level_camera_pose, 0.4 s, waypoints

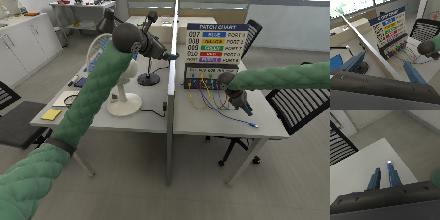R 431 540 557, 68 68 -28, -39 1 -92, 26. L -1 246 628, 53 42 74, 65 36 -67, 110. Base. Camera 621, 0 69 72, 100 0 0
R608635389568568472461501408026 L500562407553542574565536433110 B500500500

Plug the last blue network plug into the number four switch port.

R614646385563568463449500414026
